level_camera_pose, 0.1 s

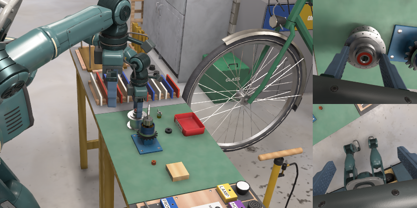R -77 488 859, 0 100 0, 5 0 -100, 110. L -19 827 1305, 0 100 -1, 21 -1 -98, 54. Base. Camera 904, 3 52 85, 100 -7 0
R481622465500600500505500400110 L495707576500600499521499402054 B500500500

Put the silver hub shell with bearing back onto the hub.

L495708576
